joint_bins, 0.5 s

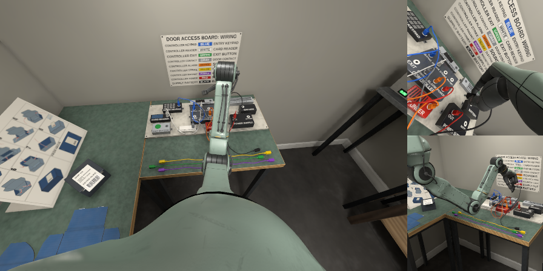R joints -7 40 102 -6 -99 -26, 752 53 1047, 15 -31 -94, 92 38 2, 0, tips 20 44 149, 21 71 151, 8 54 76, -14 51 68. Torso joints 596. Base. Head 14 53. Camera 102 17 1568, 58 14 -80, 23 -97 0

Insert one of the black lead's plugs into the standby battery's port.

140 141 78 103 190 91 0 128 128 128 128 128 128 128 128 128 128 128 128 128 128 128 128 128 128
